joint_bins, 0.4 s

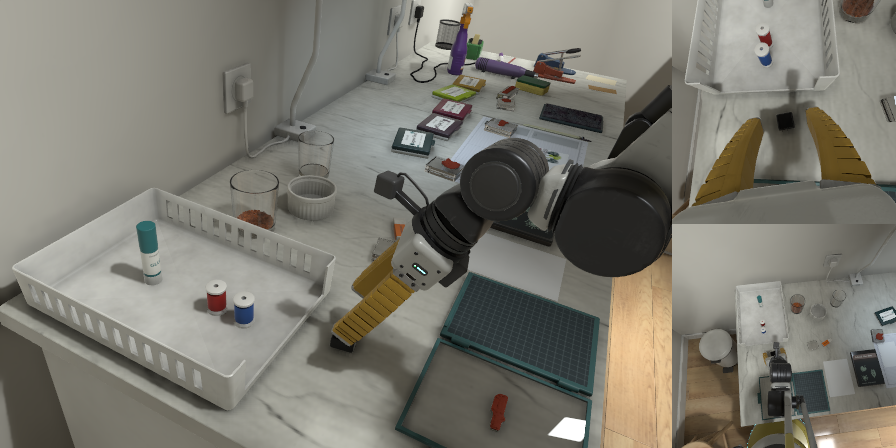R joints -39 26 157 9 61 162, 414 353 59, 29 41 -86, 81 -58 0, 66. Torso joints 17. Camera -25 560 509, 78 -30 -55, -31 -95 9

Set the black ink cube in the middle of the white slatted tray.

127 156 149 127 129 130 86 128
